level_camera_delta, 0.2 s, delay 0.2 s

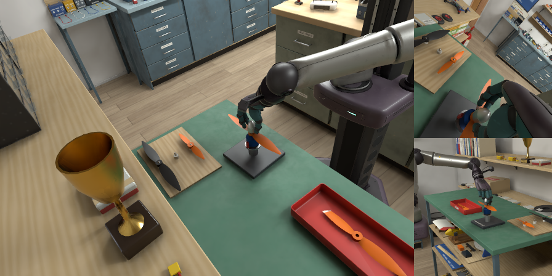R 49 577 670, 1 100 -1, -56 1 83, 30, tips 14 24 124, 24 70 125, 6 69 126, -10 41 59, -22 41 53. Camera 711, -10 67 74, 99 15 0

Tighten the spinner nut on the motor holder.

R501502501500385501501t501500500i500500500m501501500r500499506l501498506
